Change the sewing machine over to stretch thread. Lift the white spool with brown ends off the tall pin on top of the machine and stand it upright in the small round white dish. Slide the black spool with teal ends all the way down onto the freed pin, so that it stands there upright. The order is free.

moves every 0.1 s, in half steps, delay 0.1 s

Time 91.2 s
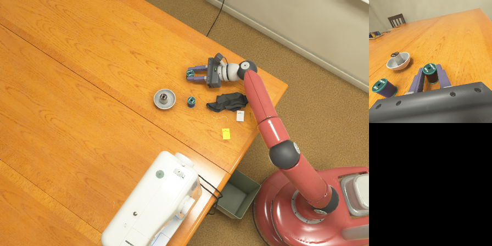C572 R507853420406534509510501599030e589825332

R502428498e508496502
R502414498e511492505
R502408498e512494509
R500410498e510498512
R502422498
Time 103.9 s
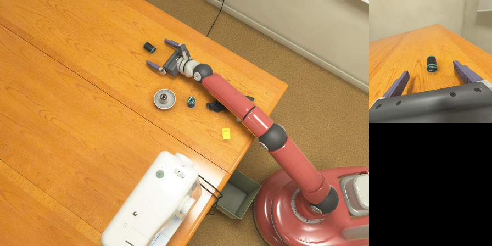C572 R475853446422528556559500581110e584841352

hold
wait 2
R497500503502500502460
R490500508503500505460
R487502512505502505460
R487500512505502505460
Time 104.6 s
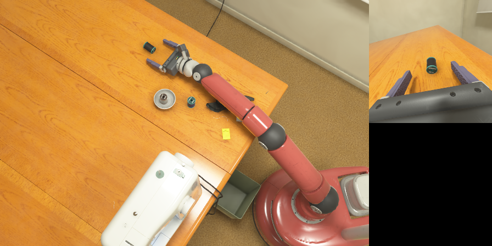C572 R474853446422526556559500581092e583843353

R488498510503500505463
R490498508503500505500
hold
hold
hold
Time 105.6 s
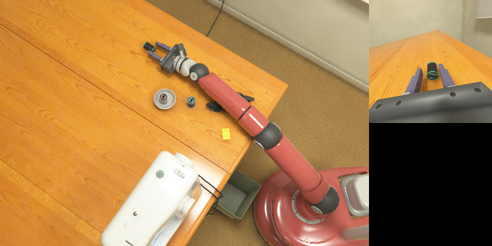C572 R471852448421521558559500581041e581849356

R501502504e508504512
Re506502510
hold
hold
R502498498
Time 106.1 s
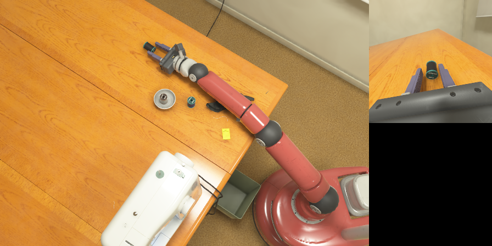C572 R470854449422522558559500581041e582850358

hold
R502496498500500500472
hold
hold
hold
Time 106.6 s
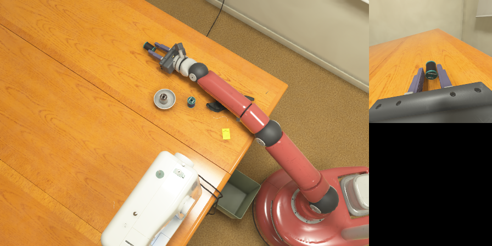C572 R471853449422522558559500581029e582850358

R503498497
R506498493
R510498492
R517496489500496502500
R523496487500494500500
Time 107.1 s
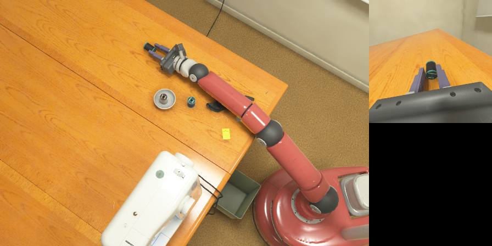C572 R471853449421522558559500581028e583848357

R531494482500494500500
R532494476500492500500
R534494475500490500500
R536496475500490500500
R532496474500492500500
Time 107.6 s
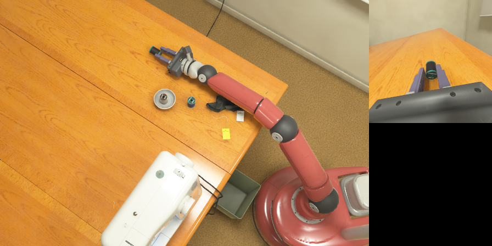C572 R479853443418522552553500585028e598836360

R528498477500492500500
R520498484500494500500
R515498489500496500500
R508496493
hold
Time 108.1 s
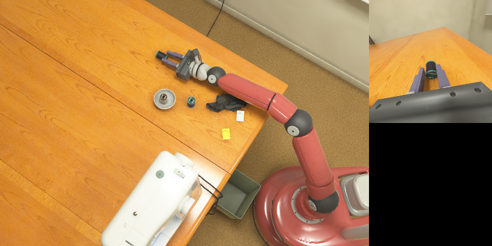C572 R484853439415522548549500587028e606832362

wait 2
R502498498
hold
R507498497500496500500
R515498499500492500500
R529498498500488500500
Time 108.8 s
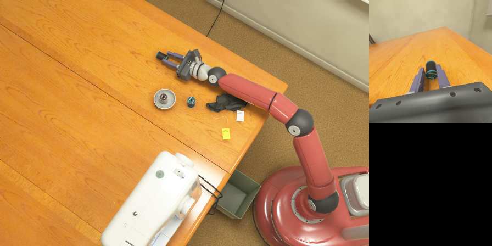C572 R485853439414522546548500588028e609833364

R542496495500484502500
R559494493500482502500
R570494491500480500500
R576494488500480500500
R579496487500480500500
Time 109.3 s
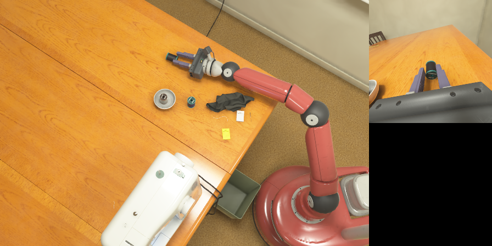C572 R496853438409522536536500593028e624834372

R582498483500480500500
R580496479500482500500
R581498477500482500500
R579500475500484500500
R577504474500484500500e581520506
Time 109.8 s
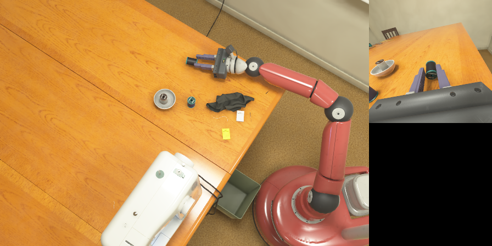C572 R518852433404522519520500598028e651837376

R574504471500484500500e577520503
R568504472500486500500e568518499
R559504472500488500500
R548506476500490500500
R539504482498492500500
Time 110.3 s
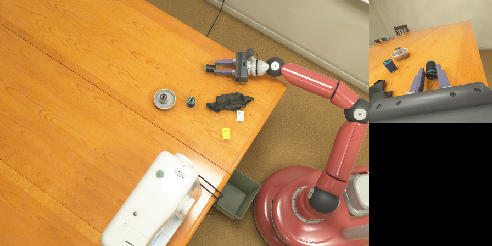C572 R535853427403522509509499600028e666840376

R528502486
R519502490500496500500
R510500494
R503500497
hold
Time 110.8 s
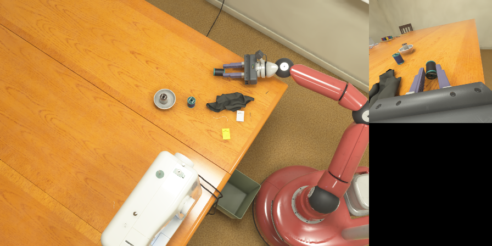C572 R542853424402522504505500600028e673841375

R498500498
hold
hold
hold
R497502497
hold
hold
R498500498
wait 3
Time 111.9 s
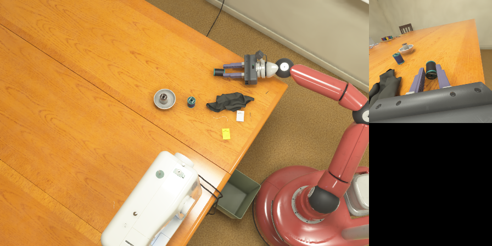C572 R542853424402522505505500600028e673841375

hold
hold
hold
hold
R498500498500500500518
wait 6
R500496498
R502482498
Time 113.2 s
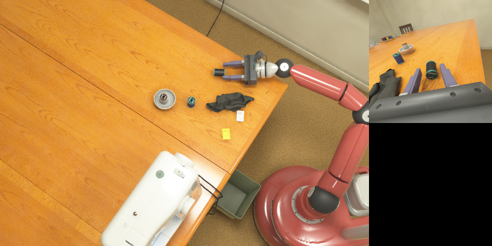C572 R542854424402522505505500600046e673841375

R507468497500500498500
R505462497500500492500
R502460498500500484504
R498454498499500475500
R498444500499500469504
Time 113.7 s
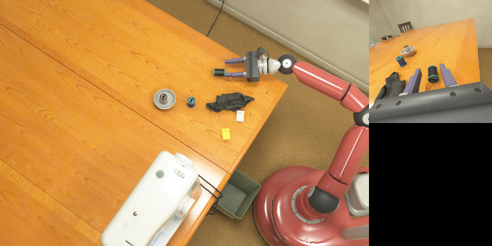C572 R543847424404527504505500600050e670834370

R498436498500500463500
R500430498498500461503
R501430496498500463500
R500436498500500465500
R502450498500500471500
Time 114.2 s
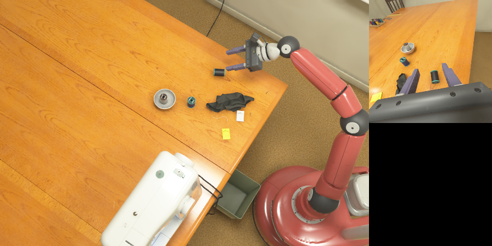C572 R543829424418558503504500600057e644820360

R502462498498502479500
R502480498499502487500
R500492498
hold
hold
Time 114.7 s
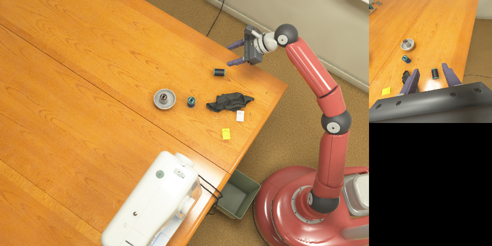C572 R543822424427568504505500600057e635822361

hold
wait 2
R502496498
hold
hold
R500500498
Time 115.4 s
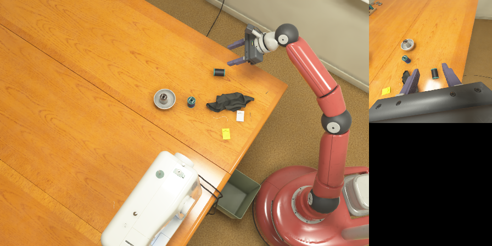C572 R544822424427568504505500600057e635822361

hold
hold
R500500498502498500500
R500504498506494499500
R498510500509490498500
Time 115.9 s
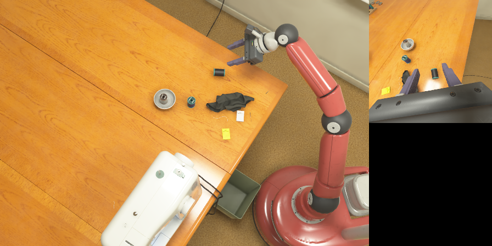C572 R543823424427568503503499600057e636822361

R498514502511488494500
R497518503514484493500
R498520502518480494500e485504501
R498524502522476493500e484500498
R496526501525472491500e482500498
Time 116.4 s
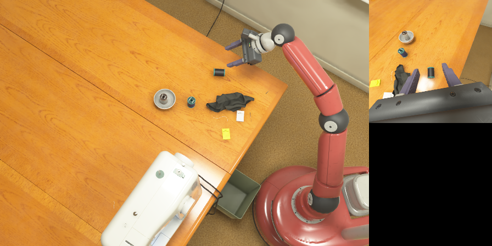C572 R543827425430571502490487599057e634823362

R495530503526468492500e481504504
R497534505528464492500e479506502
R497534503531462490500e477506501
R498532502531458488500e475504501
R498534502533454489500e475504501
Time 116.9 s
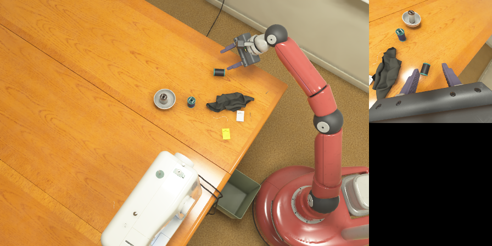C572 R541836426436577499455464582057e628824362

R500534502535452489500e476506499
R500532500535450489500e474506498
R502530500537446490500e474506496
R502528500537444490500e472504496
R502526500537442492500e472506496
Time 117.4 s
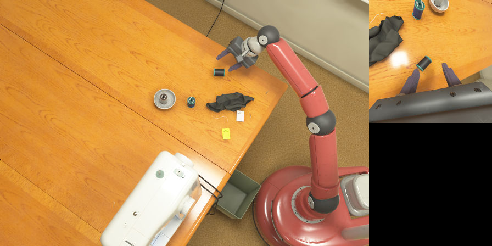C572 R541844427444583498425451544057e623824361

R502522498537440492500e472504496
R504522499537440492500e473504494
R505516497535440491500e473504492
R505512497535440491500e473504492
R503510497532440493500e475504492
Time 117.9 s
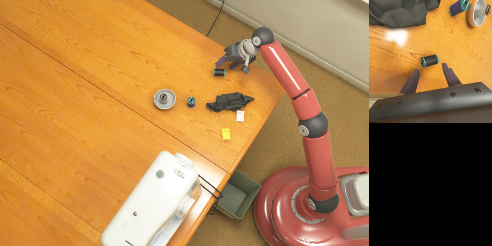C572 R542850427452588497414452484057e616825359

R505508495532440493500e477504491
R505504495530440492500e477504491
R506500493530442494500e478502489
R503498495528444494500e480502489
R506496493526448493500e482502490
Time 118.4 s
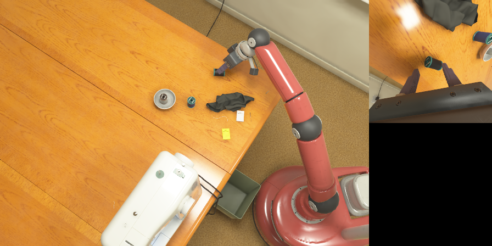C572 R543852426459591498434469432057e610825356

R505496495524450495500e484500490
R504494493522454495500
R504492493519458496500e486502491
R504492493519462496500e486502489
R503492495517466496500e488502491
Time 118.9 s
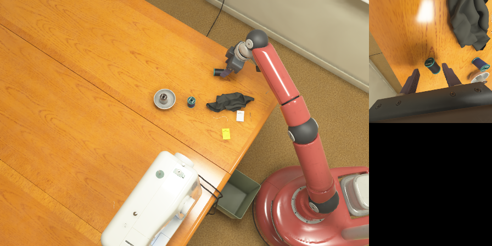C572 R543851424463593500467487406057e607825354

R503492495513470497500e491500494
R503494495511476498500e491500496
R503494495509480498500
R503494497507486497500
R502496498504490499500
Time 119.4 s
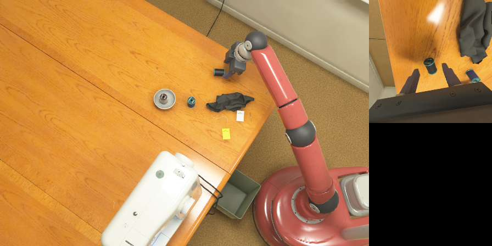C572 R543849423466594502490498401057e604825351

hold
hold
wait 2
R502496498
R504496499
hold
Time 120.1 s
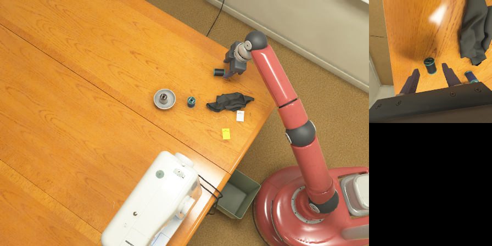C572 R544849423466594502493500400057e604825352

hold
hold
R496514499502500500496
R492530500502498500491
R490538500
R489536502
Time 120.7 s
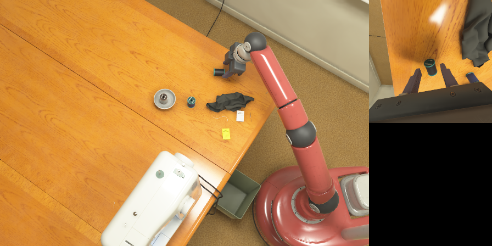C572 R543852424466594503493500400048e604824350

R492528500
R494520501
R498508500
hold
hold
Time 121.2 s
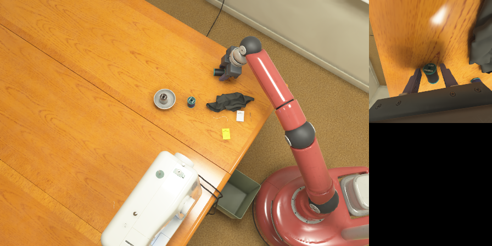C572 R540859424466594502494500400048e603824349

R502498498500500500464
hold
hold
hold
hold
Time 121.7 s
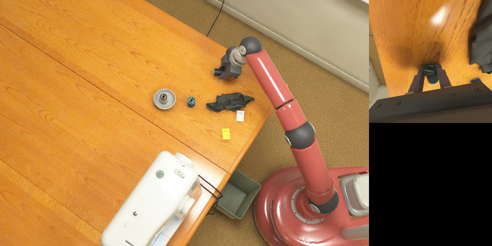C572 R540859424466594502494500400031e603824349

hold
R499476494500502502500
R495452485497506503500
R487438464494516507500
R477438448490524510500
R472438434487530512500
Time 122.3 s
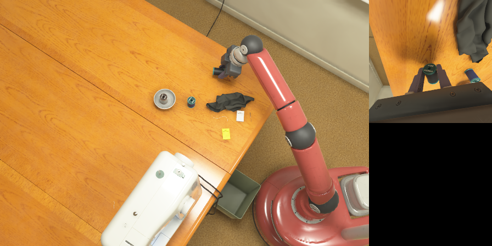C572 R538850420463593502486497401031e604824349

R472444434485532513500
R473448437482534515500
R475450439482534515500
R474454443483532513500
R475456445481532512500
